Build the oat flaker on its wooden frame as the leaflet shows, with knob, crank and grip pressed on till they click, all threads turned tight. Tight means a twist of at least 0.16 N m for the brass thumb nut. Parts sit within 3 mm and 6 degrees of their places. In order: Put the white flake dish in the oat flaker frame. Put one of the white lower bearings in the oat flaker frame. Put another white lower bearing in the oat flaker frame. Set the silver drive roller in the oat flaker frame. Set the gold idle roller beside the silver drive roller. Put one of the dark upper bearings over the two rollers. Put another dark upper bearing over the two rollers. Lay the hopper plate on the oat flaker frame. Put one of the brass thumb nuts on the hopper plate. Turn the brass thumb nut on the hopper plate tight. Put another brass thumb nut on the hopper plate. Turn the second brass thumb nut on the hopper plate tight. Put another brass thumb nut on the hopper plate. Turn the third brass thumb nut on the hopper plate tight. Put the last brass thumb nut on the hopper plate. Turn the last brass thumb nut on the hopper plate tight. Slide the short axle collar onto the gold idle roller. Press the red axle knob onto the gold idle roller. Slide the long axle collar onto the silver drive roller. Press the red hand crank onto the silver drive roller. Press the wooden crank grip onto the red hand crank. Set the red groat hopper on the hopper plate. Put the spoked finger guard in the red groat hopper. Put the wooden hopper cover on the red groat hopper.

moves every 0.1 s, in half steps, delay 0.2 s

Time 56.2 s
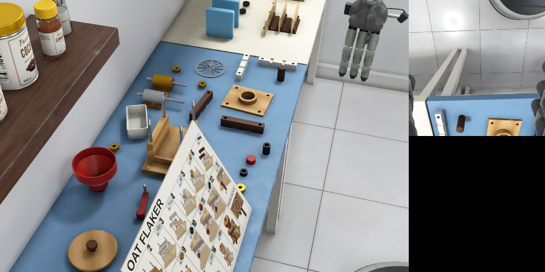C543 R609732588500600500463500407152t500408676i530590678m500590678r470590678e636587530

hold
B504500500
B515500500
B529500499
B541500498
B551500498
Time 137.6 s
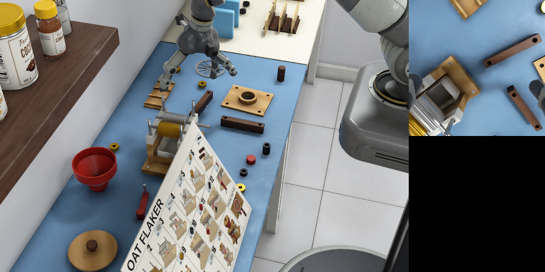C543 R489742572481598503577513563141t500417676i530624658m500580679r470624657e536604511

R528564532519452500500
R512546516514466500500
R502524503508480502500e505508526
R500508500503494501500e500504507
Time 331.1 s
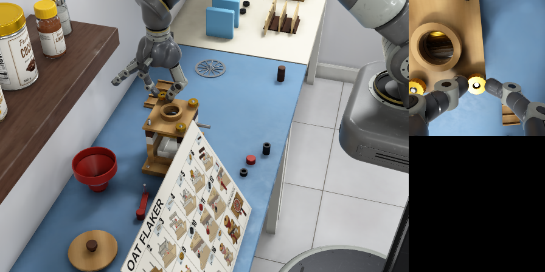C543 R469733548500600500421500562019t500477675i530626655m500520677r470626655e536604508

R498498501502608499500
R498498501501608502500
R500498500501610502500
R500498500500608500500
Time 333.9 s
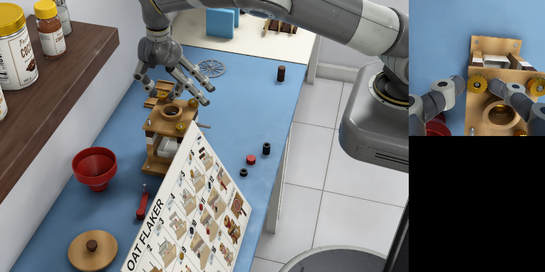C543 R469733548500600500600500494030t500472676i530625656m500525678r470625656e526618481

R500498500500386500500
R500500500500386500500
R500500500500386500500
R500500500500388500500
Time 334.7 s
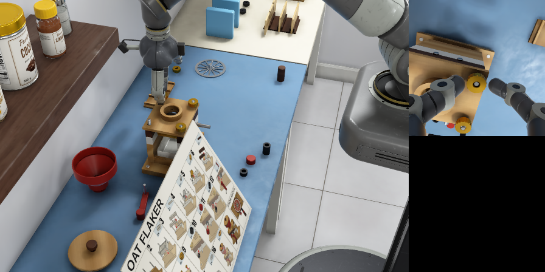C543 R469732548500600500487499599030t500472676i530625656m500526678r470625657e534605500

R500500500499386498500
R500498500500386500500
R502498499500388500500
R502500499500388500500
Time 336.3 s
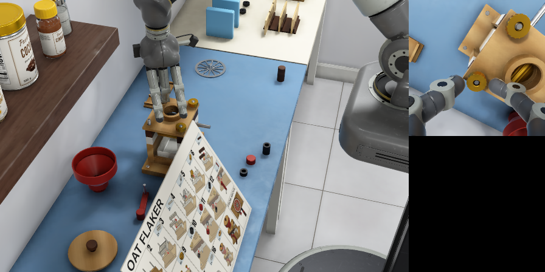C543 R469732548501600499544499410030t500472676i530625656m500526678r470625657e546603535

R500506500500426500500
R499502498500470500500
hold
hold
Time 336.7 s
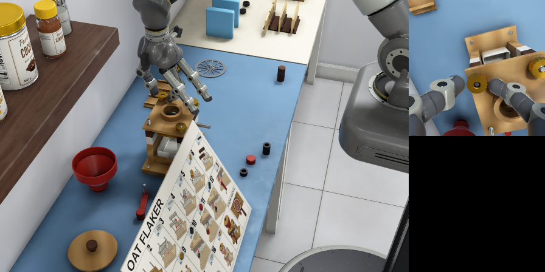C543 R469733548502600499585498447030t500472676i530625656m500526678r470625657e546605539

Rt500502500m500499500
Rt500505500m500496500
Rt500505500
Rt500505500m500496500
Rt500505500m500496500
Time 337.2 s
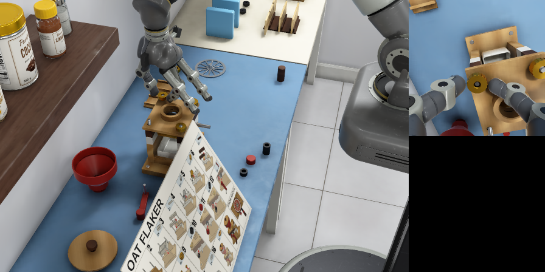C543 R469733548502600499584498446026t500475676i530625656m500524678r470625657e546605539

Rt500506498i500498502m500491497r500498502
Rt500515494i500494505m500477491r500493506
Rt500523489i500493506m500465483r500493506
Rt500523489i500492506m500465482r500492506
Rt500524489i500492506m500464482r500492506
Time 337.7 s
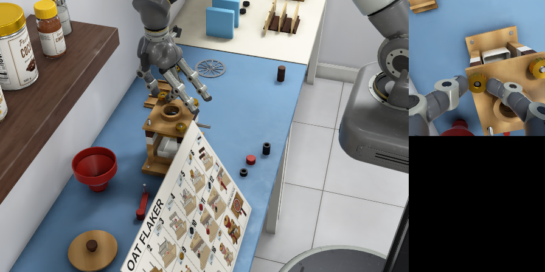C543 R469733548502600499584498446019t500478676i530622659m500521678r470621660e546605539

Ri500492506r500492506
Ri500492505r500492505
Ri500492505r500492505
Ri500503498r500504497
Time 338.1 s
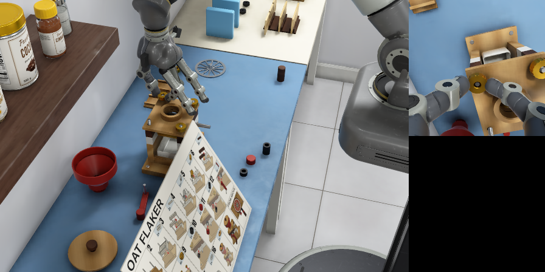C543 R469733548502600499584498446018t500479675i530612667m500520677r470612667e546605539

Ri500513490r500513490
hold
Ri500510492r500511491
Rr500506496
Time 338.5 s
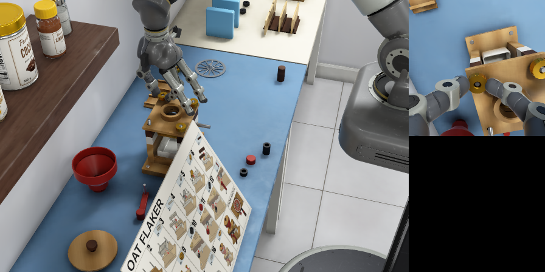C543 R469733548502600499584498446018t500479675i530616663m500520677r470616664e546605539

hold
Ri500502498r500503498
Ri500502498
hold
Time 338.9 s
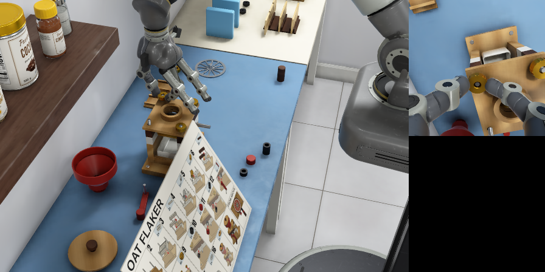C543 R469733548502600499584498446018t500479675i530623657m500520677r470625657e546605539

hold
R500498500500546500500
R500498500500592500500
R502498499501608502500
R502498499501608502500
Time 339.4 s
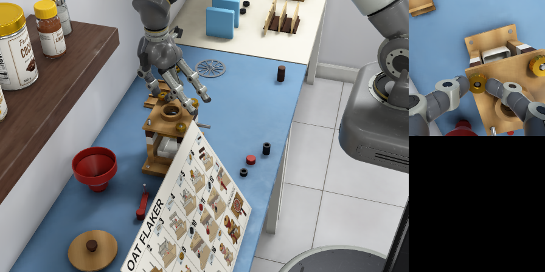C543 R469733548502600499569498427018t500479675i530624656m500520677r470625657e545604536

R502498499503608501500
R501498497503608501500
R501498497502610499500
R501498497500612500500
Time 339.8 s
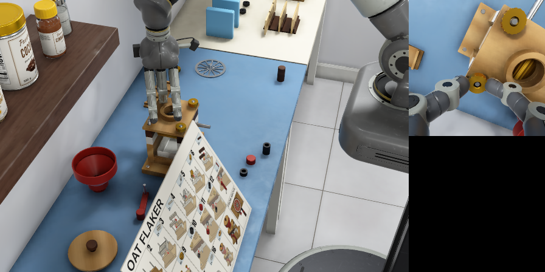C543 R469733548500600500492500400018t500479675i530625656m500520677r470625657e543602529

R499500498500612500500e484498456
R499498498500612500500
R498498497502614499500
R499500498502614499500
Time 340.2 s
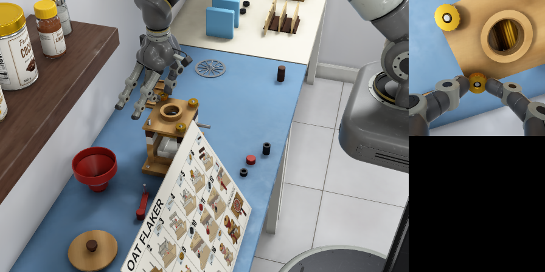C543 R469734548500600500419500441018t500479675i530625656m500520677r470625657e540602520

R499500498500612500500
R497498499500614500500
R497500499500614500500
R497500499500612500500
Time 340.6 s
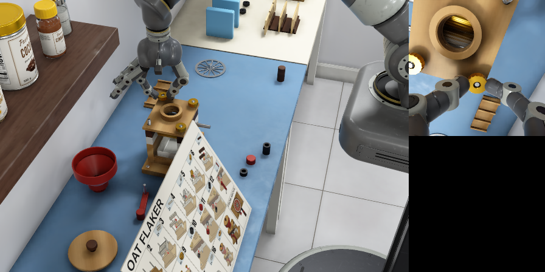C543 R469734548500600500403500525018t500479675i530625656m500520677r470625657e537603512

R497500499500612500500
R497500499500614500500
R497498499502614499500
R498500501502612499500e479522449
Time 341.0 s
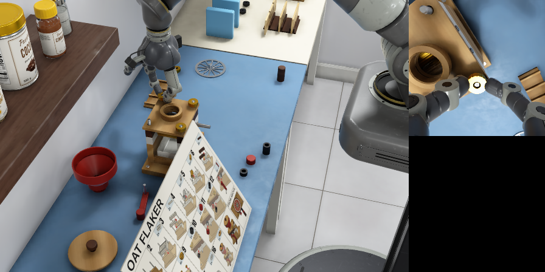C543 R469734548500600500457500590018t500478675i530625656m500520677r470625657e534605503

R497500502500612500500
R498500501501614502500
R499500503500614500500
R499500503500612500500
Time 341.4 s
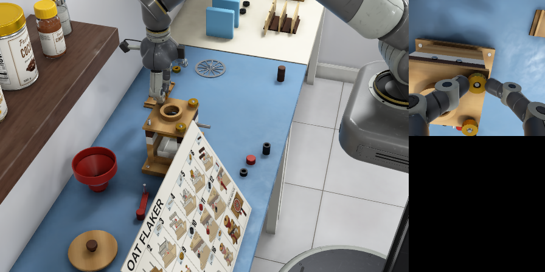C543 R469734548500600500542500591018t500478675i530625656m500520677r470625657e530610493

R499500503500612500500
R499500503500614500500
R499500503502614499500
R499500503502612499500
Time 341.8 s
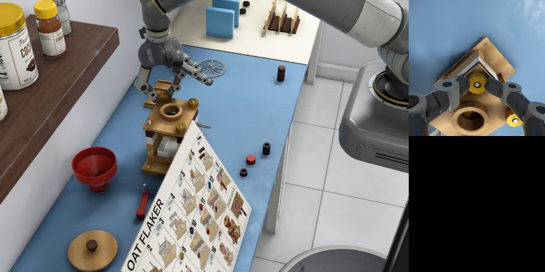C543 R469734548500600500597500526018t500478675i530625656m500520677r470625657e526617483

R499500503500578500500
R502500503500532500500
R502500503
hold
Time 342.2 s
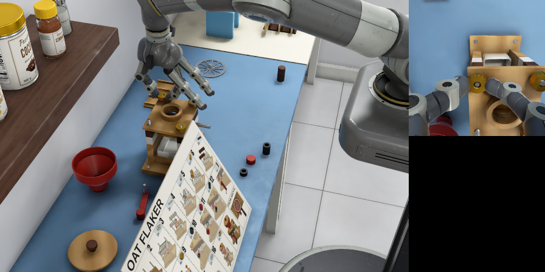C543 R469734548500600500591500459018t500479675i530625656m500520677r470625657e524623477

Rt500522491i500500501m500468485r500502498
Rt500510496m500485494r500501499
Rt500499500i500499500m500500501r500500501
Rt500498500i500499500m500501500
